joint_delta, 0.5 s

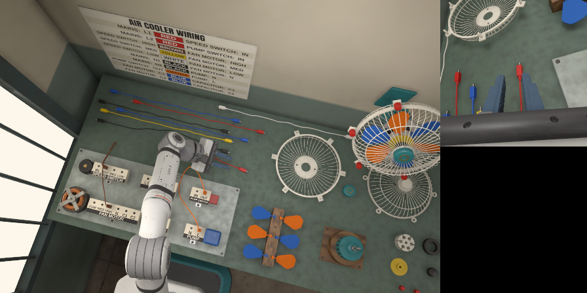R joints -10 29 95 -56 73 -41, 624 -77 90, 8 -79 -61, -96 9 -25, 22. Torso joints 353. Base. Camera 359 -116 1255, 26 6 -96, 24 -97 0

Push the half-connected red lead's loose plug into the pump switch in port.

R507579475473543408500 B500500500
